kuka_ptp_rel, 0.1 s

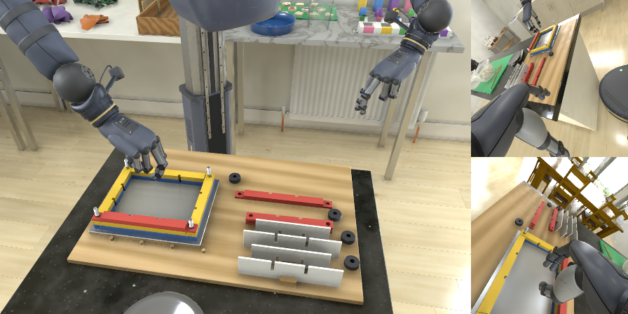R joints 14 108 -64 125 -44 6 113, 310 -389 115, 0 1 -100, 80 61 0, 27, tips 15 26 124, 24 68 126, 6 68 125, -10 40 66, -21 39 59. L joints 57 58 -70 107 101 -63 -55, 438 180 147, 0 0 -100, 5 100 0, 96, tips 15 12 123, 24 -105 124, 6 -106 125, -10 -40 67, -21 -39 60. Torso joints 875. Base. Camera 930 -574 635, -65 43 -62, 56 83 -2

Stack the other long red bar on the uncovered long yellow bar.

R: PTP_REL {A1 -8.93, A2 2.11, A3 5.89, A4 2.57, A5 3.96, A6 -7.34, A7 1.46}
R: GRIP(27.5)
L: PTP_REL {A1 -0.04, A2 0.13, A3 0.02, A4 0.17, A5 0.00, A6 0.06, A7 0.01}
